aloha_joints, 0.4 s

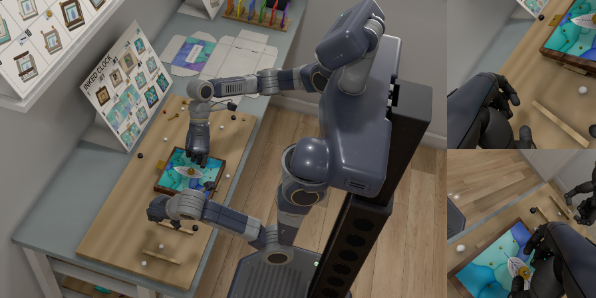R joints 29 52 -71 89 78 -87 -57, 412 -28 108, 2 -8 -100, -31 95 -8, 20, tips 16 22 106, 17 71 107, 6 44 74, -10 40 65, -21 39 59. L joints 14 8 3 113 23 -92 -35, 437 224 94, 0 0 -100, -91 42 0, 19, tips 17 -23 106, 17 -71 107, 6 -43 74, -10 -40 66, -22 -39 60. Torso joints 607. Base. Camera 95 982 1330, 16 -65 -74, -95 -30 6
[0.238, 0.145, 0.051, 1.976, 0.404, -1.605, -0.608, 0.20, 0.017, -0.023, 0.106, 0.017, -0.071, 0.107, 0.006, -0.043, 0.074, -0.010, -0.040, 0.066, -0.022, -0.039, 0.060, 0.505, 0.911, -1.238, 1.549, 1.364, -1.520, -0.993, 0.21, 0.016, 0.022, 0.106, 0.017, 0.071, 0.107, 0.006, 0.044, 0.074, -0.010, 0.040, 0.065, -0.021, 0.039, 0.059, 0.607, 0.000, 0.000, 0.000]

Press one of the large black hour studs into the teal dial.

[0.239, 0.146, 0.051, 1.978, 0.405, -1.607, -0.607, 0.20, 0.017, -0.023, 0.106, 0.018, -0.071, 0.108, 0.006, -0.044, 0.074, -0.010, -0.040, 0.066, -0.021, -0.039, 0.059, 0.237, 1.089, -1.230, 1.173, 1.598, -1.743, -1.649, 0.20, 0.017, 0.023, 0.106, 0.017, 0.072, 0.107, 0.007, 0.044, 0.074, -0.010, 0.040, 0.066, -0.021, 0.039, 0.060, 0.607, 0.000, 0.000, 0.000]
